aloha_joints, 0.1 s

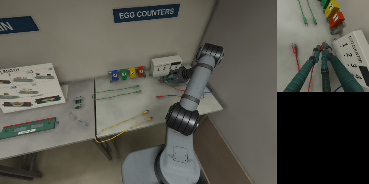R joints 25 18 56 97 55 59 -58, 653 -191 96, 54 49 -68, 63 30 72, 17. Torso joints 831. Base. Camera 14 152 809, 61 -14 -78, -23 -97 0
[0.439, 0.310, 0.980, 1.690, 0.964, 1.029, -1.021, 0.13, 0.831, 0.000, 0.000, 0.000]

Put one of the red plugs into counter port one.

[0.379, 0.366, 0.955, 1.756, 1.127, 0.948, -0.986, 0.00, 0.831, 0.000, 0.000, 0.000]
